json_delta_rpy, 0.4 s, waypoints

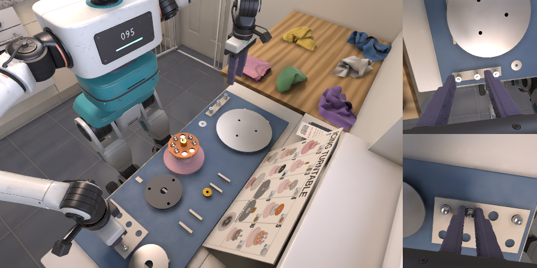R 447 -373 30, 0 0 -100, -100 -5 0, 17. L 380 269 186, 0 0 -100, 6 -100 0, 50. Base. Camera 735 -376 746, -38 49 -78, 76 65 4

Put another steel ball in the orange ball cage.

{"right": {"position": {"x": -0.5, "y": 26.6, "z": 52.7}, "rotation": {"roll": 0.1, "pitch": -0.1, "yaw": 0.0}, "grip": 0.12}}
